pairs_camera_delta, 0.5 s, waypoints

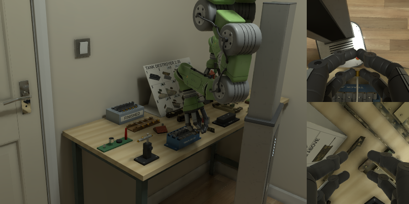R 365 -122 1993, -4 94 33, 100 4 1, 29, tips 18 -22 146, 18 23 147, -18 22 147, -18 -22 147. L 197 122 1376, 25 97 4, -69 21 -69, 0, tips 18 4 146, 18 -9 146, -18 -10 147, -18 10 147. Base. Camera 658, 3 -94 -33

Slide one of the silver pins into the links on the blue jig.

R: position x=+0 y=+0 z=+1 rotation rx=-0.1 ry=-0.1 rz=+0.0 thumb thumb_x=+0 thumb_y=+0 thumb_z=+0 index index_x=+0 index_y=+0 index_z=+0 middle middle_x=+0 middle_y=+0 middle_z=+0 ring ring_x=+0 ring_y=+0 ring_z=+0 | L: position x=+7 y=+45 z=-17 rotation rx=+0.0 ry=+0.2 rz=-0.6 thumb thumb_x=+0 thumb_y=-2 thumb_z=-2 index index_x=+0 index_y=+3 index_z=-2 middle middle_x=+0 middle_y=+7 middle_z=-3 ring ring_x=+0 ring_y=-7 ring_z=-3 | base forward=-1 left=+0 turn_left=+0.0
